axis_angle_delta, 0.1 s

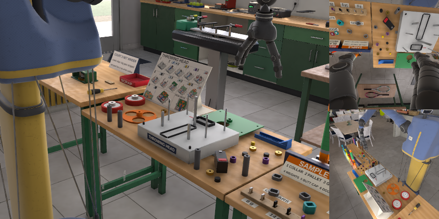R 609 -581 1183, 7 5 -100, -8 100 5, 152, tips 0 -92 177, 15 90 178, -15 90 178. Base. Camera -515 -1518 1548, 55 75 -36, 81 -58 3

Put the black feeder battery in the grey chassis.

position: -1.1 -1.7 0.1; rotation: -0.29 -0.35 0.89 1.6
base: 0.0 0.0 0.0
